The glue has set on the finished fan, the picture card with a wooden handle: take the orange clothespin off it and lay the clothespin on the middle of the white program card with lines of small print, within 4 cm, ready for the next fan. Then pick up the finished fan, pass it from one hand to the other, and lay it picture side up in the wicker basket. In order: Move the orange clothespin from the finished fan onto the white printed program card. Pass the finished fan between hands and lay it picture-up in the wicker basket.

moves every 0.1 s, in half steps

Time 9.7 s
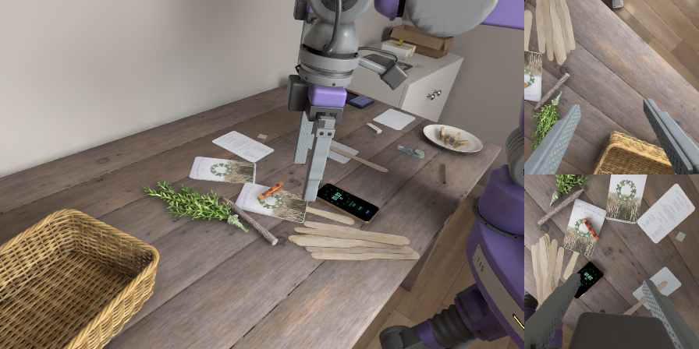C534 R529567458500600500495500600080e625503418 L520574359500600500505500400080e620506331

hold
R498492499 L498492499
R497476500e498478499 L497476500e498478499
R496458499e498456499 L496458499e498454499
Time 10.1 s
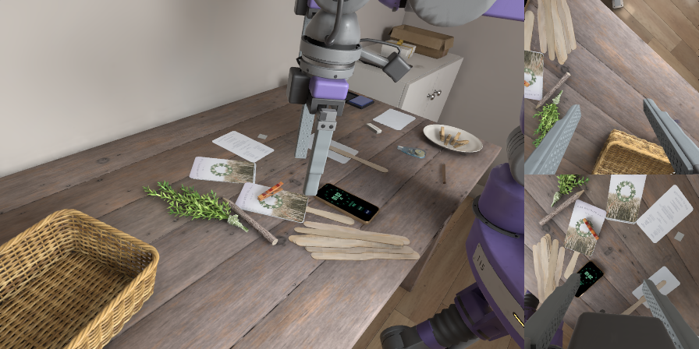C534 R529563458500600500495500600080e625502418 L520570359500600500505500400080e620505331

R494450501e500440497 L494450501e500438497
R496462499500500500500e501442496 L496462499500500500500e500438497
R502474501e502448494 L503474500e503446497
R509492502e503472497 L507492501e501468498
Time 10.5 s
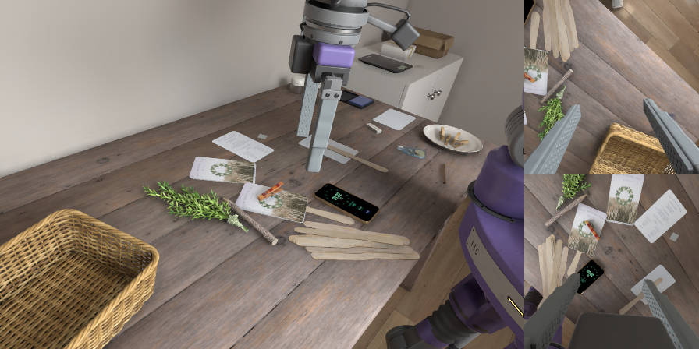C534 R528556458499600500495500600080e625490418 L519562359499600500505500400080e620493330

R507504501 L507504501
hold
R503494500500500500500 L504494501500500500500
hold
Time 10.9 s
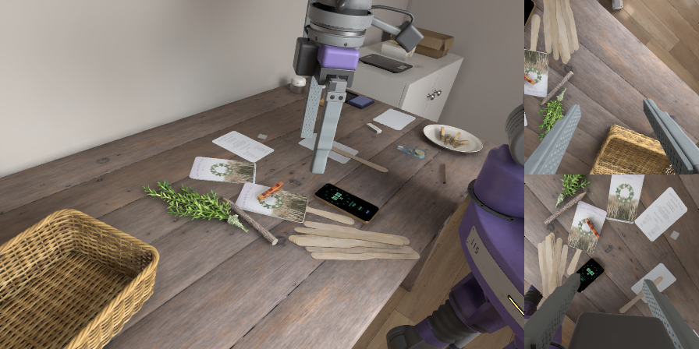C534 R530556458500600500495500600080e625489417 L521563359500600500505500400080e620492330

R496502499500498500495
R494526492500492500500
R491552482500482500486
R486582473500472500500
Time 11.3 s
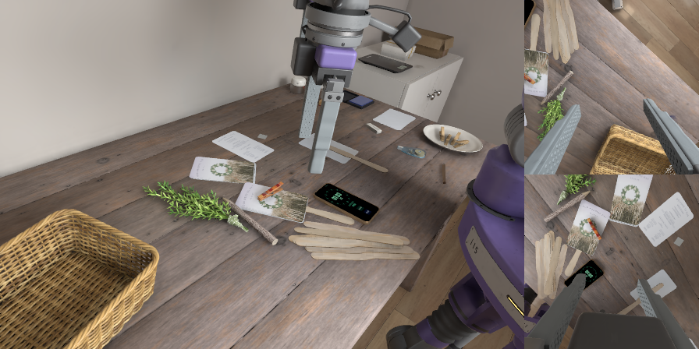C534 R528564456500600500486500599066e624489417 L520563359500600500505500400080e620492330

R480604468500464500491
R477616465500462500500
R476618462500460500491
R478618464500460500500
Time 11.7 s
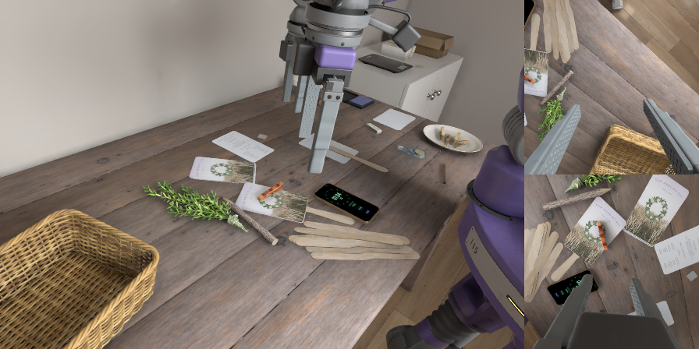C534 R523589448500600500458500591048e617491419 L520563359500600500505500400080e620492330

R478618464500460500492
R480618465500462500500
R481618466500466500496
R485612474500472500500
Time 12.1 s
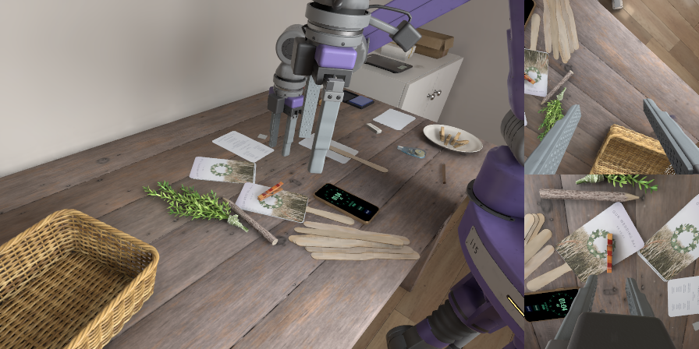C534 R520612442500600500438500578036e604497420 L520563359500600500505500400080e620492330

R488604483500480500500
R495580491500490500500
R498556496
R498528499
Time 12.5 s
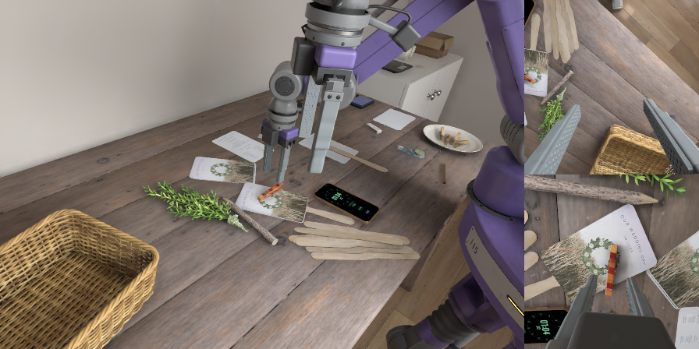C534 R518631439500600500431500572036e593505422 L520563359500600500505500400080e620492330

R500510500
hold
hold
R498516499
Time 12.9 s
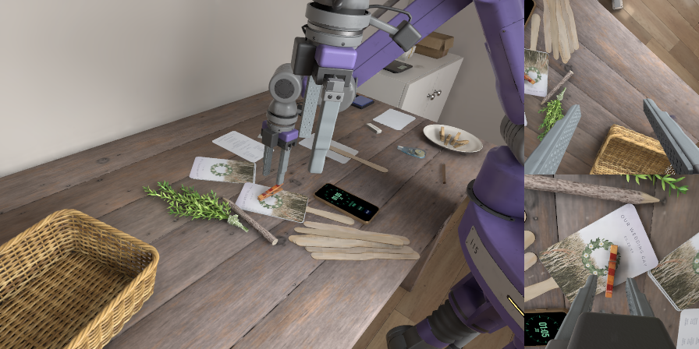C534 R518631439500600500431500572036e592505422 L520563359500600500505500400080e620492330

R500534497
R500540497
R500538497500502500500
R500532497
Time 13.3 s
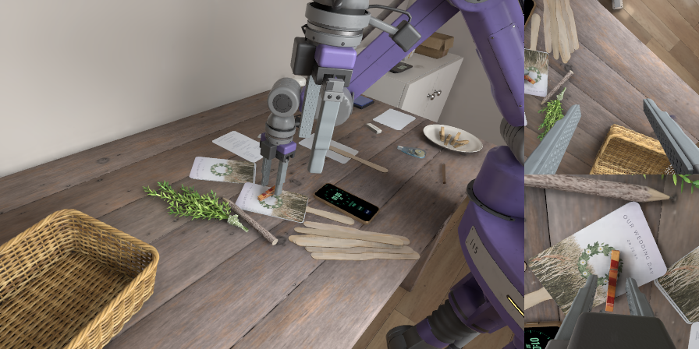C534 R518640438500600500431500573036e587509423 L520563359500600500505500400080e620492330

R500522500500500500464
R500512500
R500506500
hold
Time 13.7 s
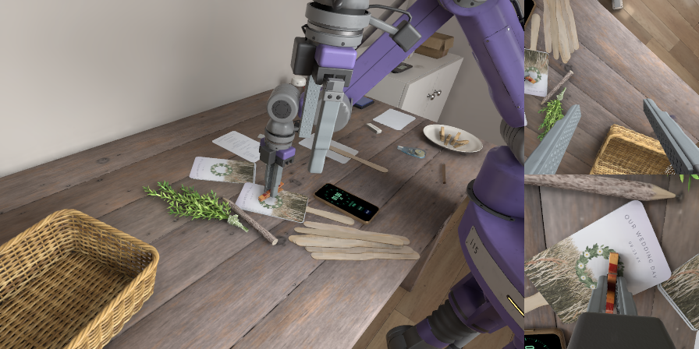C534 R518642438500600500431500573010e585511423 L520563359500600500505500400080e620492330

hold
hold
hold
R500472500 L504510511500516500500
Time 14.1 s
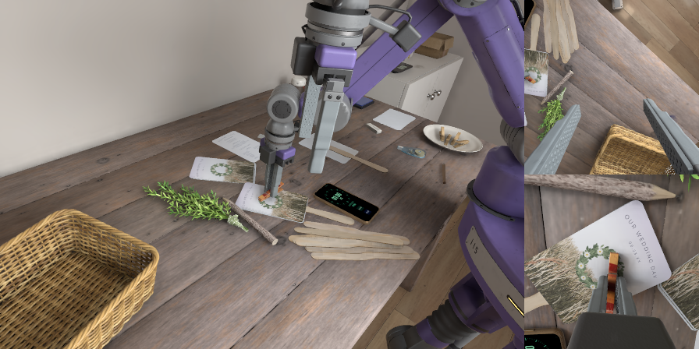C534 R518642438500600500431500573009e585511423 L520563359500600500504500400080e620492330

R499444504 L509520523500534500495
R491428526 L515530536500552497500
R484428554 L517538542500564497491
R473454584 L516542547498568499500
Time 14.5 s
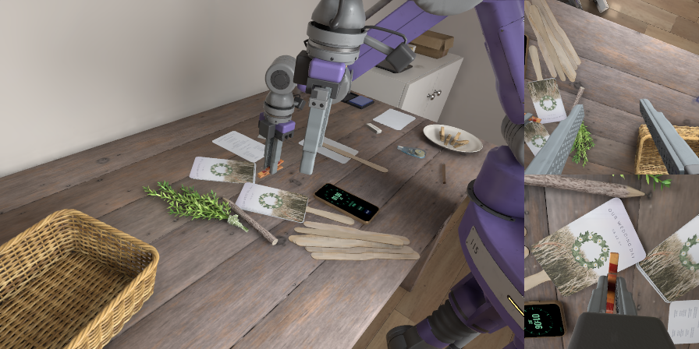C534 R516628444500600500431500573009e592505424 L523569366501600500470500405071e619492332

R465484606 L517542548498570499497
R460500618 L517542548500570497500
R460500618 L517542545500570497496
R461500616500498500500 L517542545500570500500
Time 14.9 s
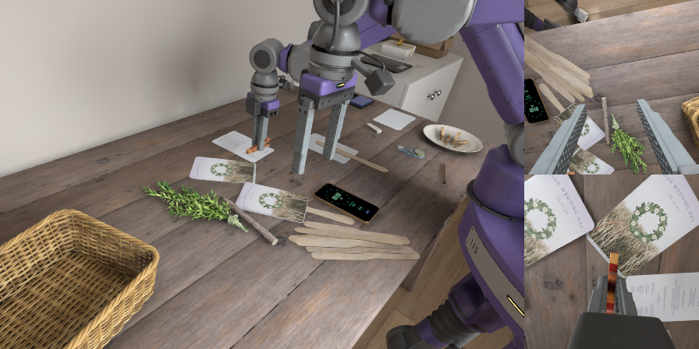C534 R507626471500600500431500572009e587512433 L527579377502600498422500437064e618493335

R463500617 L519542547500570500497
R463504617 L519542547498570499500
R464512610 L517542548498570499496
R473536584 L517542548498570499500
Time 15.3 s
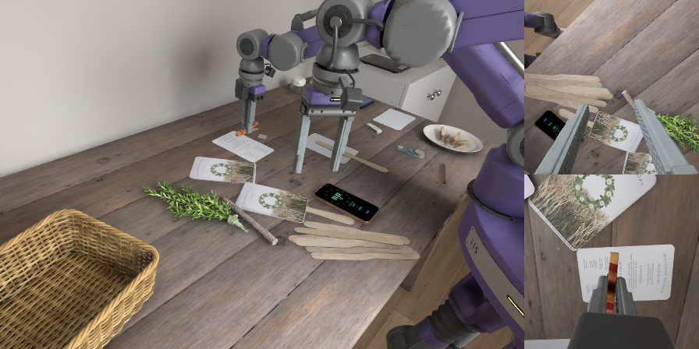C534 R499628494501600499431501572009e581524445 L531588387501600497401500484057e615494339

R484558551 L517542545500570500500
R493564521 L515538541499566502500
R499556504 L514532537499558502496
R500540500 L513526529500544500500
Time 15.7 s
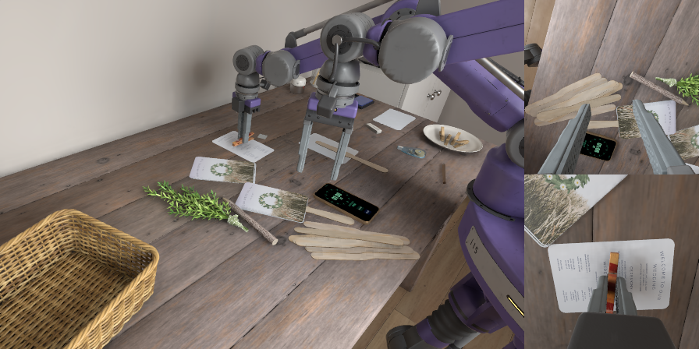C534 R498640499500600500430500572009e577535450 L534595395498600496403500526053e613496343

R498526499 L509520520500530500500
R498514499 L504510511500516500500
hold
hold
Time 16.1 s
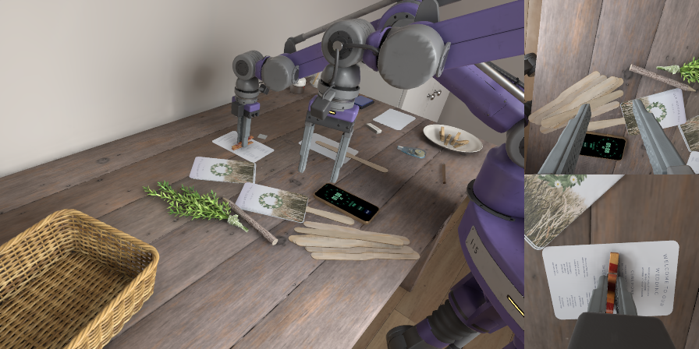C534 R498643499500600500431500572009e576537451 L535598398498600496408500540053e613497344

R501500498500500500514 L504510508500514500500
R501496498 L509520520498530499495
R500476500 L513530531497544500500
R500450500 L515536538499556502492
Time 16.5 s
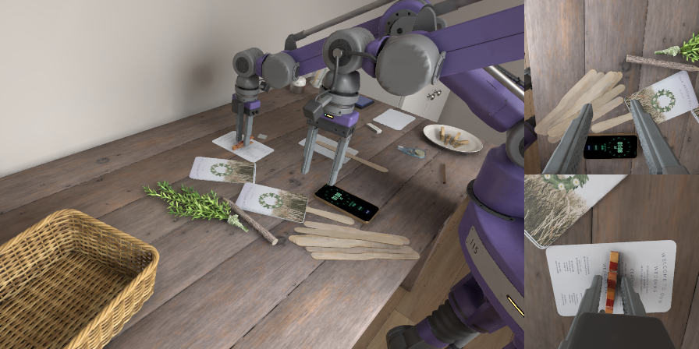C534 R498640499500600500430500572023e577535450 L537603403497600495421500561045e612498347

R504420498 L517540542500562500500
R509400492497500503503 L517542542500564500497
R521398478494498508500 L517542542499564502500
R532404464488498511505 L517542542500564503497
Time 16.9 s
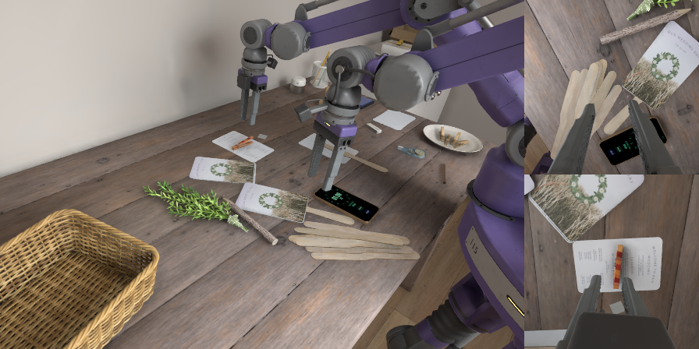C534 R500622496497600498430500572026e583523447 L540611411495600497452501588042e609501352

R548416449484498516500 L518542544502564501500
R558428436482498519505 L518542544500564500497
R563436430479498522500 L518544544500564500500
R563440430478498521504 L517548542502562501500
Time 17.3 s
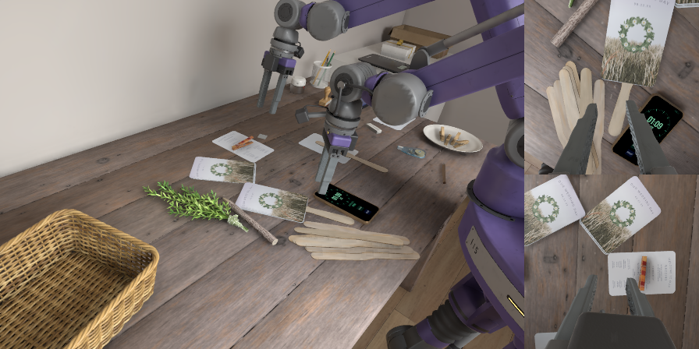C534 R513604482482597483429499571040e599505439 L544622421493600500504500600036e607505358

R558446436479498519500 L515558536502554501500
R550454445482498516500 L510566526499542502500
R537466458487498513500 L504558517500524500500
R526476472491500508500 L502544507500508500497
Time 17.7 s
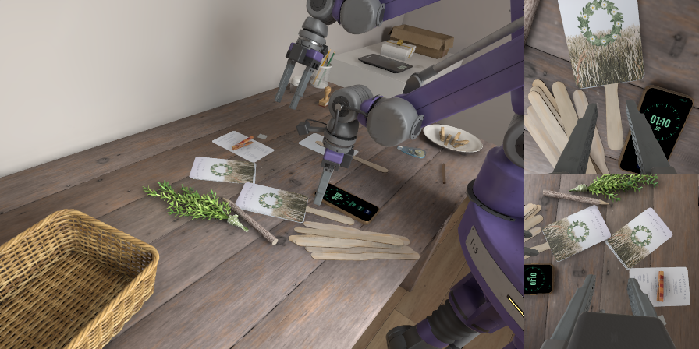C534 R523595472472592472428499570040e612495431 L546634426493600502529500596036e603512365

R513488485495500503500 L500524500500500500497
R504496495
hold
hold
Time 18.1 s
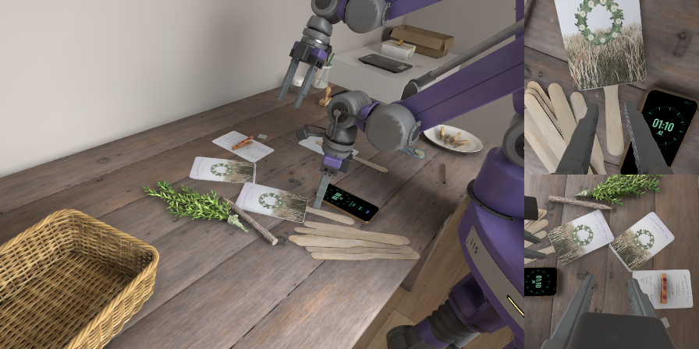C534 R524594470471591471428500570040e614494430 L546636426492600502529500596033e602514366

hold
hold
L500518500500502500500
L499534502
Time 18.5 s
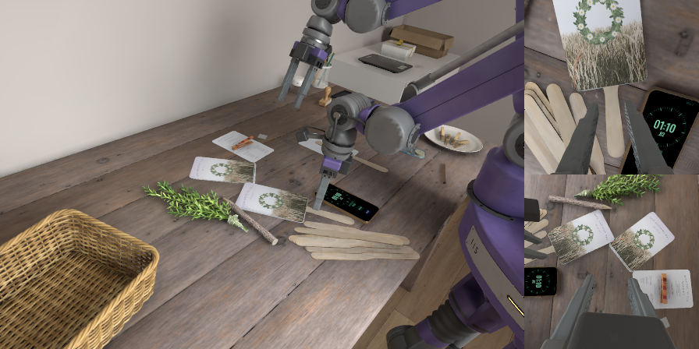C534 R524594470471591471428500570040e614494430 L546639426492600502530500595033e602514367

L497534500
L498526499
L500520500
L502516501
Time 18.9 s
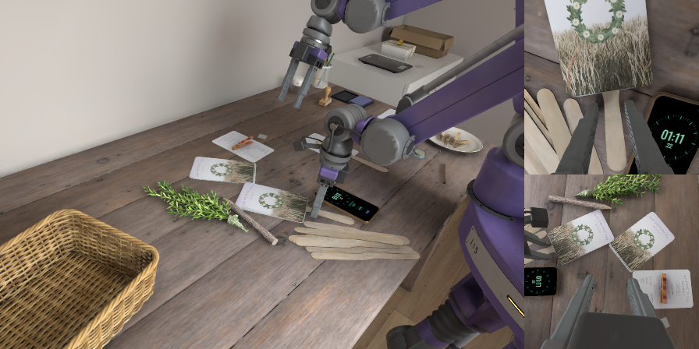C534 R524594470471591471428500570040e614494430 L545644426492600502530500595033e599518369

hold
L500504500
L500504500500500500467
hold
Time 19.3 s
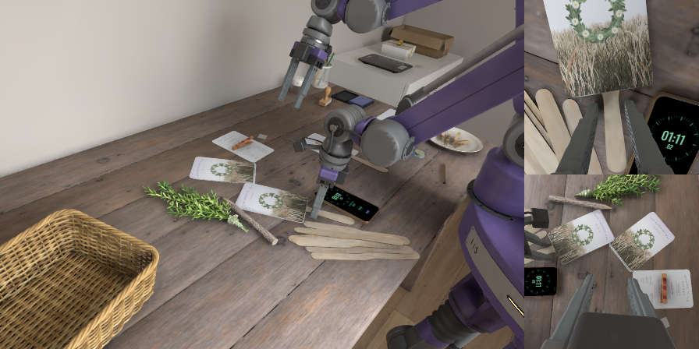C534 R524594470471591471428500570040e614494430 L546644426492600502530500595027e599518369

hold
hold
hold
hold
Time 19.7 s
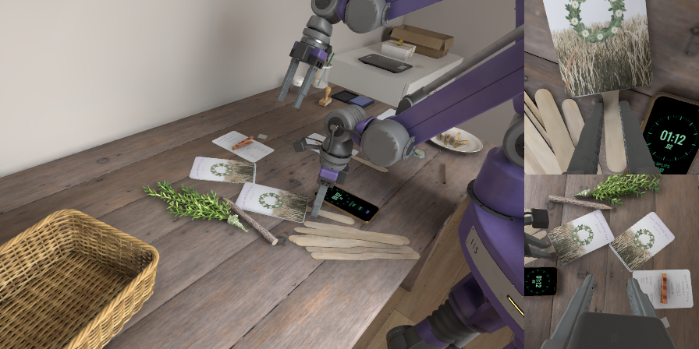C534 R524594470471591471428500570040e614494430 L546644426492600502530500595020e599518369

L498478499
L498452499
L500428500
R502500494 L497414497500498500500
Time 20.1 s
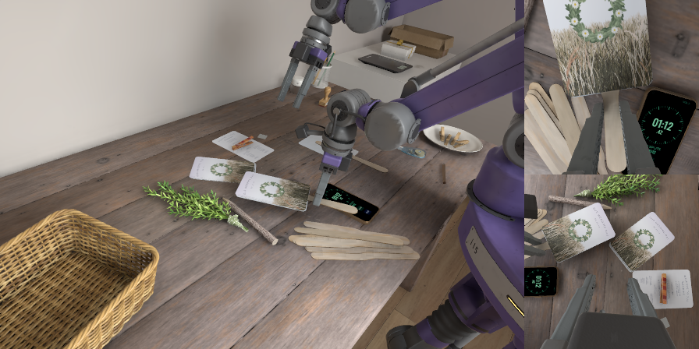C534 R524594470471591471428500570040e614494430 L545633426493600502530500596020e602513366

R501498470 L483406486500486500500
R498498439499500502500 L466408472500472500500
R498496405 L446428455502454501500
R499496385499500502500 L431456443502442501500
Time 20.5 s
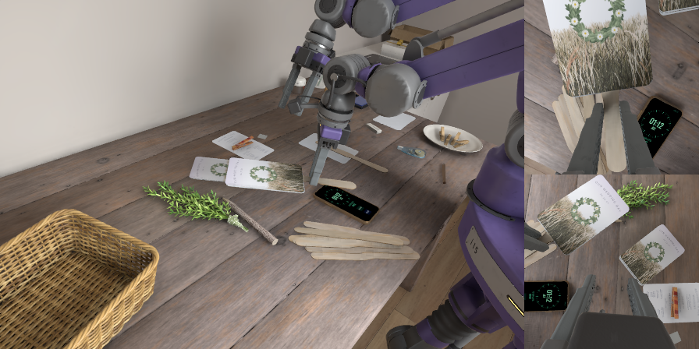C534 R524593455471591470428500570040e618492425 L537616419492600501504500600020e606506358

R499496375499500502500 L423476439500438500500
R499496372496500502500 L422484441500436500500
R499498372 L423488442499436502500
R496500375 L425488441499438502500
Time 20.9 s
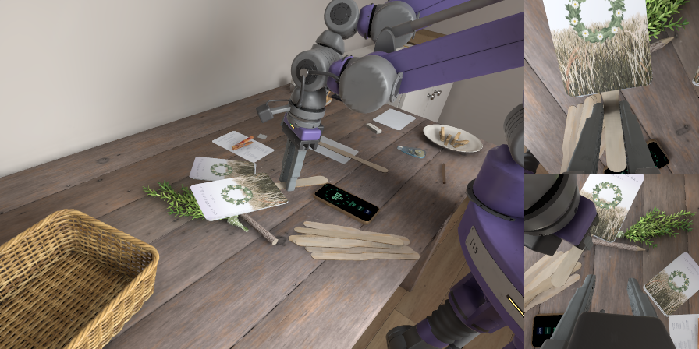C534 R524593428470590469428500570040e626489417 L520612406493600497458500591020e601507354

R493514386499500502500 L432490444500444500500
R489530403497500503500 L440492453500450500500
R485538436 L456494466499462502500
R486536470 L469494477499474502500
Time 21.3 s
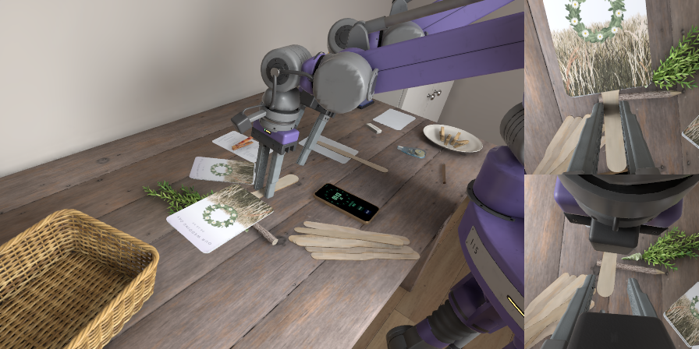C534 R522599410469590469429500570040e626489414 L509610397494600495431500572020e595511352

R492522491 L485496487500488500500
R498508496 L495500496500496500500
hold
hold
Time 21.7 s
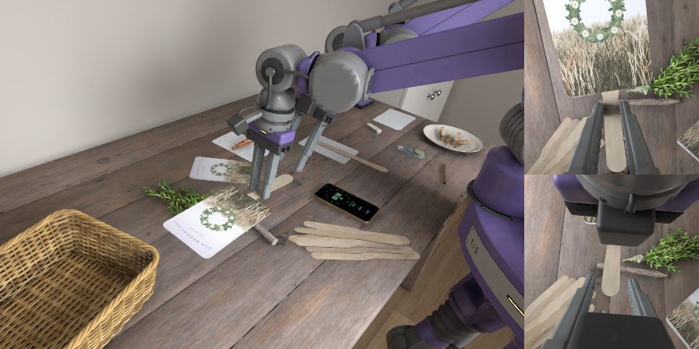C534 R521601409469589468428500570040e623489415 L508610396494600494428500569020e594511351

hold
hold
R494518495
R489534488
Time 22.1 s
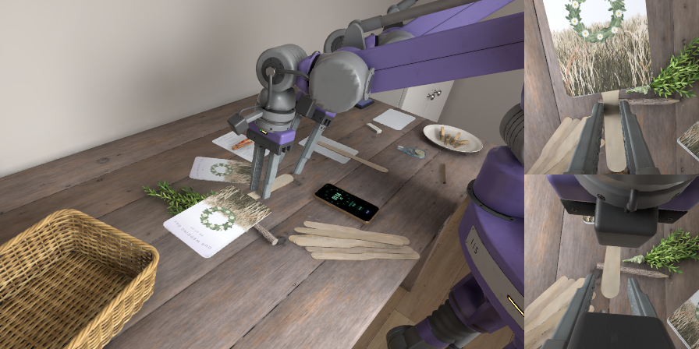C534 R520603409469589468428500570040e622490415 L508610396494600494428500570020e594511351

R486540486
R487534487
R490526490
R494518492
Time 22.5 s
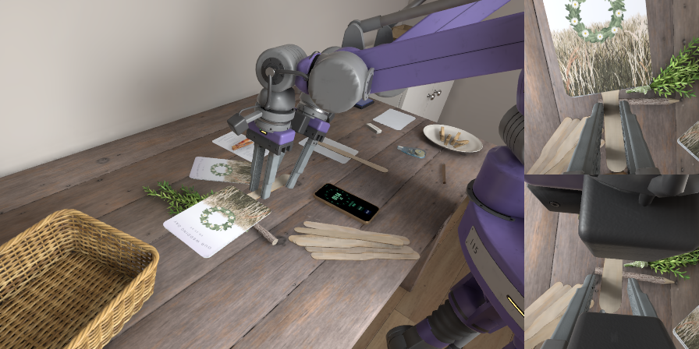C534 R518610406469589468428500570040e614492415 L508610396494600494428500570020e594511351

R497510497
R500504500
hold
R500500500500500500460
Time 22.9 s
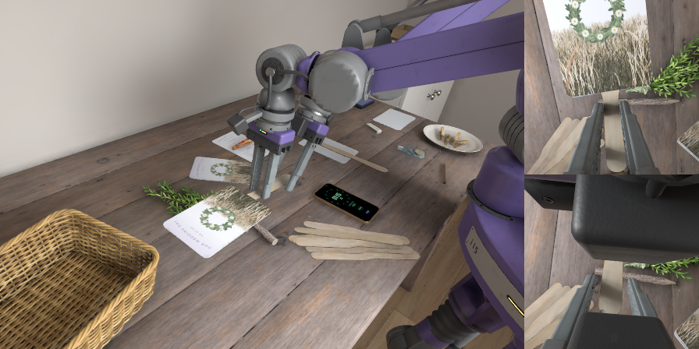C534 R518611406469589468428500570040e613493415 L508610396494600494428500570020e594511351

hold
hold
hold
hold
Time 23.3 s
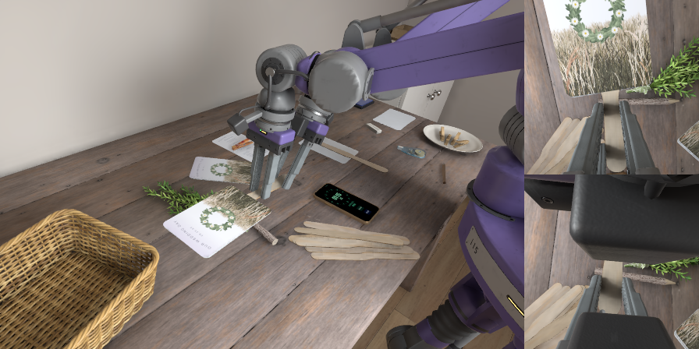C534 R518611406469589468428500570026e613493415 L508610396494600494428500570020e594511351

hold
L500500500500500500514
hold
hold
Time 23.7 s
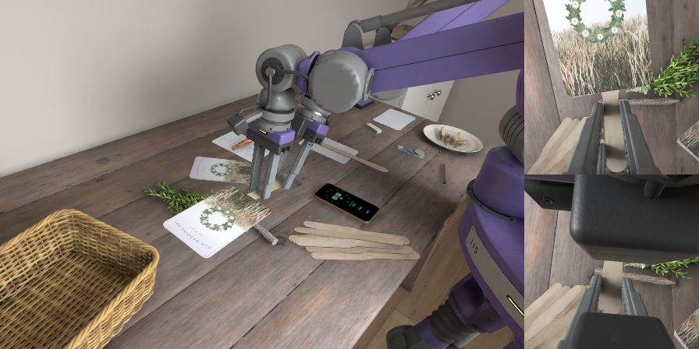C534 R518611406469589468428500570026e613493415 L508610396495600494428500570028e594511351

hold
hold
hold
L498486496
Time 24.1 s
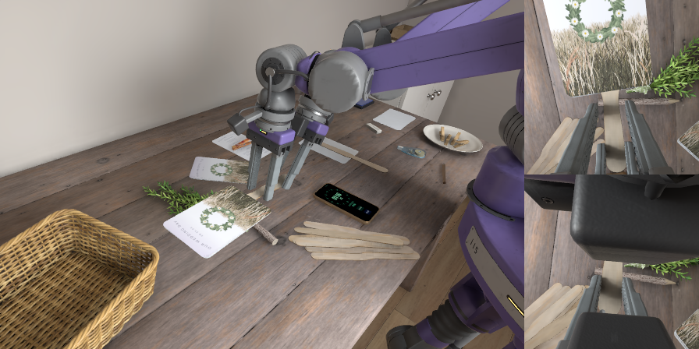C534 R518611406469589468428500570026e613493415 L508610396495600494428500570034e594511351

L496464489
L501450464500500500506
L512452429
L522462404500500500512
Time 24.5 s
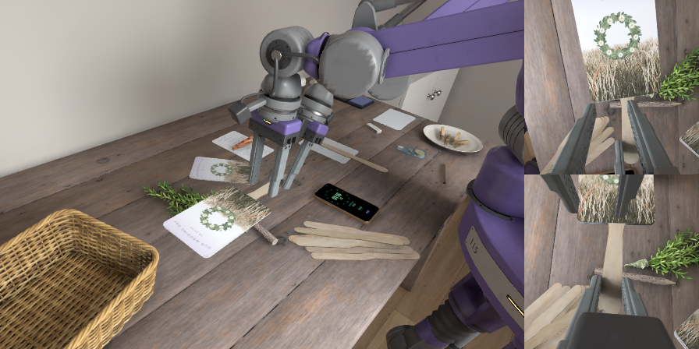C534 R518611406469589468428500570026e613493415 L509600385495600494428500570045e599506346

L528472394
L531478390500500500507
L529480389
L528482396500500500505
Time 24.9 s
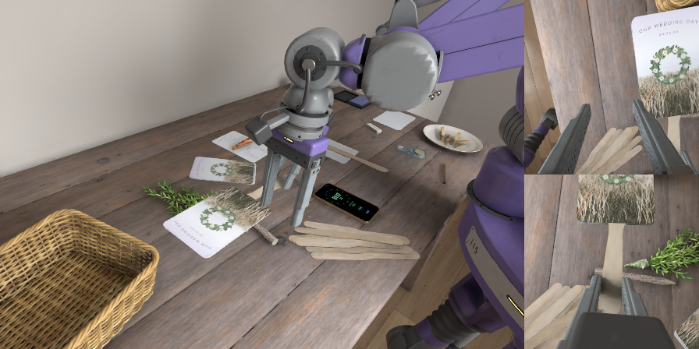C534 R518611406469589468428500570026e613493415 L516596362494600495428499570058e609497335

L526482405
L522486423
L515490445
L508494468
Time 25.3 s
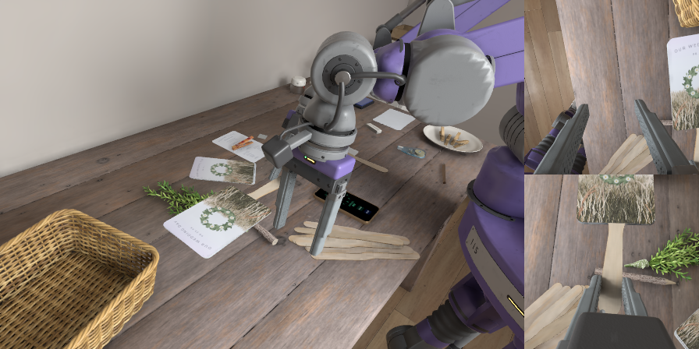C534 R518611406469589468428500570026e613493415 L520593348494600495428499570058e616493330

L503498487
L501500496498500499503
hold
hold
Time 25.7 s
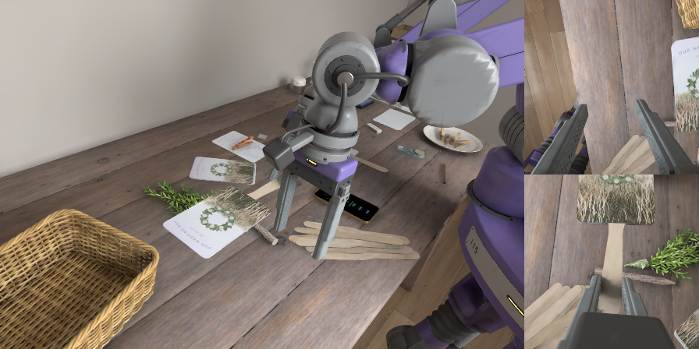C534 R518611406469589468428500570026e613493415 L520593346495600494428500570061e617493329

hold
hold
R477500481
R449500461500498500500
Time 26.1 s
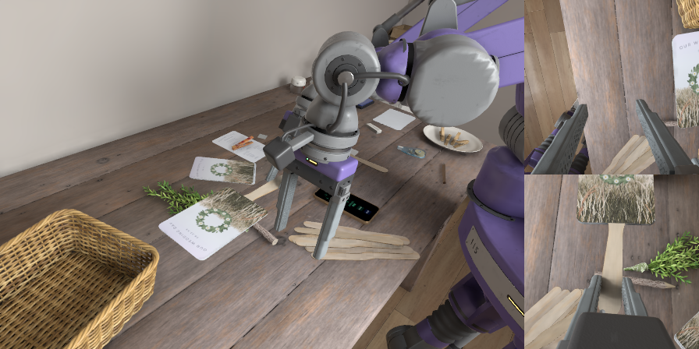C534 R515611403469589468428500570026e612493415 L520593346495600494428500570061e617493329

R423500442
R408502429500498500500
R400502423
R400500423499498502500
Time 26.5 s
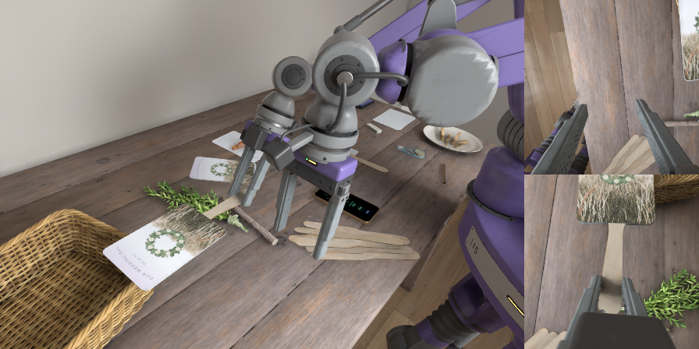C534 R495611388470590468427500569026e600499412 L520593346495600494428500570061e617493329

R400500423499496502500
R399500422
R399500422499498502500
R399500422499498502500
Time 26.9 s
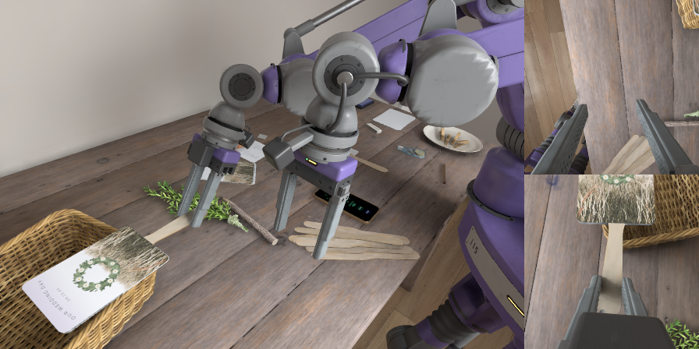C534 R474611371471590467426500567026e586510406 L520593346495600494428500570061e617493329

R399500422
R400502423499498502500
R406502428499498502500
R414500437499498502500
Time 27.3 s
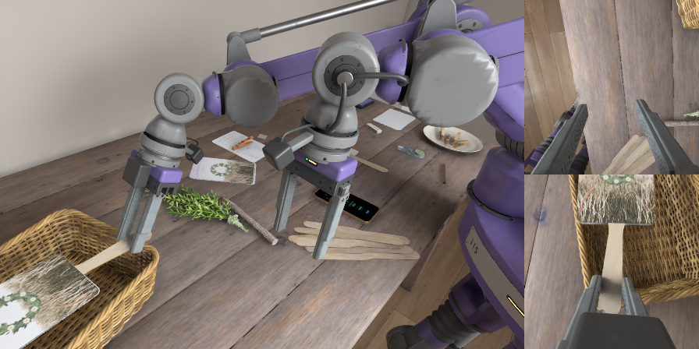C534 R453612355472590466425501566026e572529398 L520593346495600494428500570061e617493329

R434500451
R454500467
R477498484
hold
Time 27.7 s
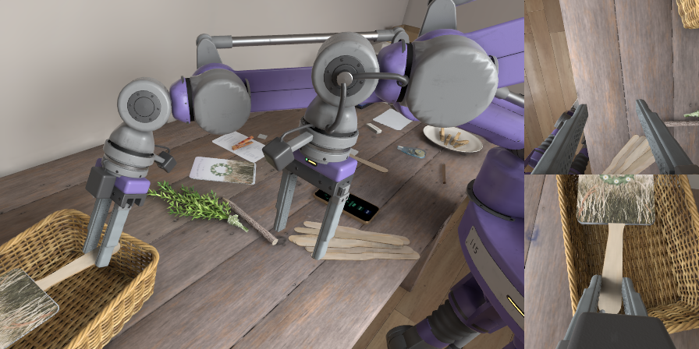C534 R445612349471590466424501566026e564547394 L520593346495600494428500570061e617493329

hold
hold
R500528503501502498500
R501556506503504497500
